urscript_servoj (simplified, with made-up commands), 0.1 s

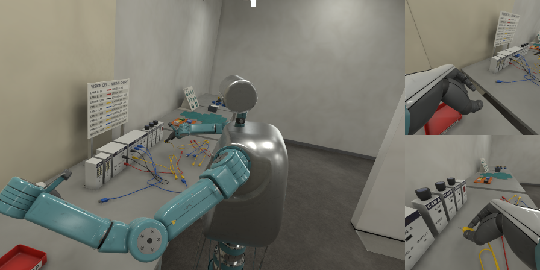R joints 38 73 -42 97 21 -67 138, 549 -566 109, 66 1 -75, 0 -100 0, 1, tips 16 36 123, 16 57 125, 7 46 63. L joints 53 49 -1 66 92 -99 -6, 516 402 232, -23 -63 -74, -94 34 0, 16, tips 15 -25 124, 16 -68 125, 7 -43 74. Torso joints 298. Base. Camera 50 913 694, 16 -94 -31, -97 -22 14
right: servoj([0.6628, 1.2740, -0.7346, 1.6960, 0.3664, -1.1632, 2.4133])
right: rq_move(253)
right: set_thumb([0.016, 0.036, 0.123])
right: set_index([0.016, 0.057, 0.125])
right: set_middle([0.007, 0.046, 0.063])
left: servoj([0.9333, 0.8605, -0.0240, 1.1521, 1.5972, -1.7340, -0.1120])
left: rq_move(213)
left: set_thumb([0.015, -0.025, 0.124])
left: set_index([0.016, -0.068, 0.125])
left: set_middle([0.007, -0.043, 0.074])
set_torso([0.298])
set_base([0.000, 0.000, 0.0000])

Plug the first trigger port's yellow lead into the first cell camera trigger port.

right: servoj([0.7738, 1.1014, -0.7419, 1.4231, 0.3369, -1.0962, 2.2559])
right: rq_move(255)
right: set_thumb([0.017, 0.057, 0.115])
right: set_index([0.020, 0.036, 0.116])
right: set_middle([0.007, 0.045, 0.063])
left: servoj([0.9335, 0.8604, -0.0239, 1.1512, 1.5974, -1.7340, -0.1125])
left: rq_move(211)
left: set_index([0.015, -0.068, 0.125])
set_base([0.000, 0.000, 0.0003])
